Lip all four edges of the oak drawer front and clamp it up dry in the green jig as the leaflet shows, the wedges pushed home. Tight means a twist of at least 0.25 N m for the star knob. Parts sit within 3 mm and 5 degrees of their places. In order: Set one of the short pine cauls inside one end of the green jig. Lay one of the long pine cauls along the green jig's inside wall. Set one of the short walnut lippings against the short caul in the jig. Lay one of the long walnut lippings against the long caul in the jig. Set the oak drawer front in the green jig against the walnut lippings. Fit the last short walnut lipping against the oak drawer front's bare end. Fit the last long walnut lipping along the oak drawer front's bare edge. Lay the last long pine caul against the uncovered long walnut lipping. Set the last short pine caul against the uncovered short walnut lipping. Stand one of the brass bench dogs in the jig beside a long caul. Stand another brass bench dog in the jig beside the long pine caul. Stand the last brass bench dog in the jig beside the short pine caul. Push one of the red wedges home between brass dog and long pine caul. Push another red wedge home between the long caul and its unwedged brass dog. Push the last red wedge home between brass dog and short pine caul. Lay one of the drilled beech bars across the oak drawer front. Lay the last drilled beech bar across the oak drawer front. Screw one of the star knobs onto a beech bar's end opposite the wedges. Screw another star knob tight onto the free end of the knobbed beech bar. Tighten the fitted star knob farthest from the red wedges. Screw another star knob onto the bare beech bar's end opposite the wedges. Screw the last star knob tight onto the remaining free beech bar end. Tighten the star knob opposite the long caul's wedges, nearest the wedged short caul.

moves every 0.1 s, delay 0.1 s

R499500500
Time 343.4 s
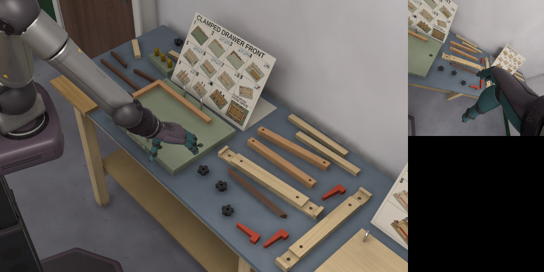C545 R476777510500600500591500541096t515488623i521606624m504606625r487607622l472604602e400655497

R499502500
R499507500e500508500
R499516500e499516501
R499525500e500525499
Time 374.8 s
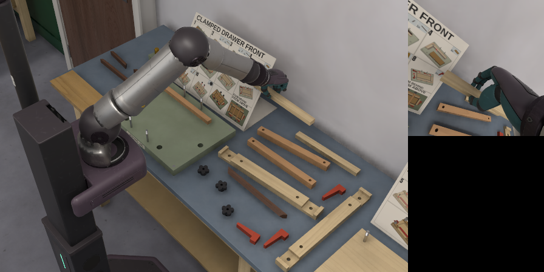C545 R557805605514598512575482564021t516528624i524563625m507564625r490542556l478542551e490702526

R444515497
R435517501500500499500e511515477
R433518505e511515490
R432519510e512515504
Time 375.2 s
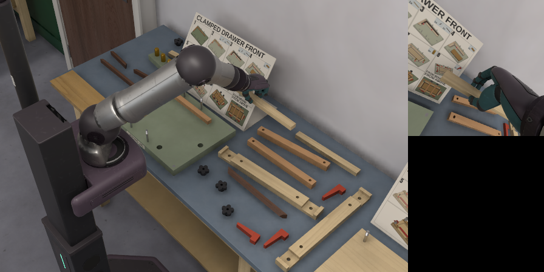C545 R540810604514598512574482564021t516528624i524563625m507564625r490542556l478542551e494706514

R434520514500501500500e514517515
R434520518e515519526
R436520522e514521536
R438519526e509517549
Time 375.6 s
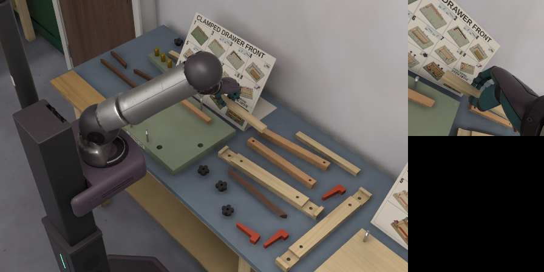C545 R517817609515598512575481563021t516528624i524563625m507564625r490542556l478542551e499712518

R439519530e505518558
R441519534e502521563
R442519535
R443518536500501500500
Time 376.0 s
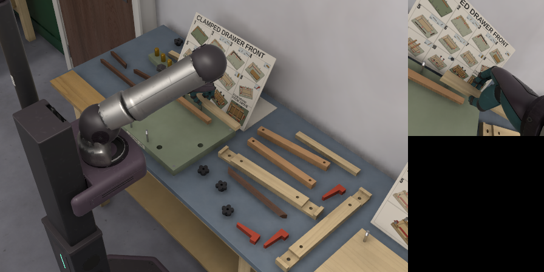C545 R496824619515598512575481563021t516528624i524563625m507564625r490542556l478542551e501719536

R443519536
R444520536
R448521534
R460524526
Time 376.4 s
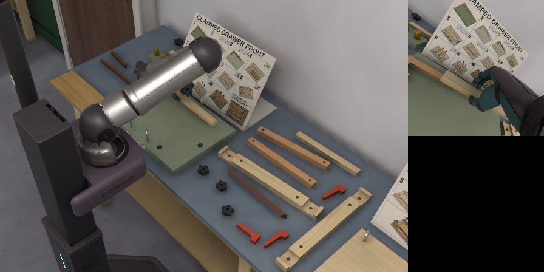C545 R476831632515598512576481563021t516528624i524563625m507564625r490542556l478542551e498729559

R473524516
R486517507
hold
hold
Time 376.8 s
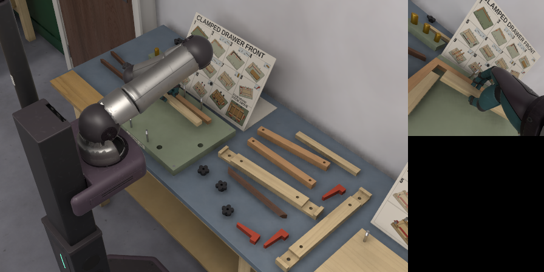C545 R465839640515598512576481563021t516528624i524563625m507564625r490542556l478542551e493738572

hold
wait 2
R501499499
R502499499
hold
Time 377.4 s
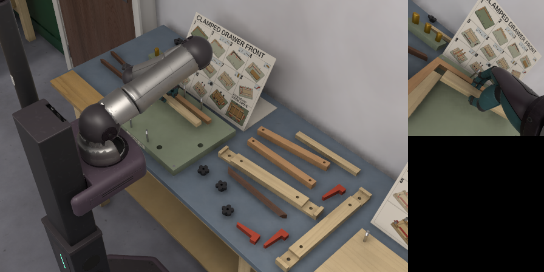C545 R464839640515598512576481563021t516528624i524563625m507564625r490542556l478542551e493739573

hold
hold
R500507498500499500500
R500515497500497501500e505514499
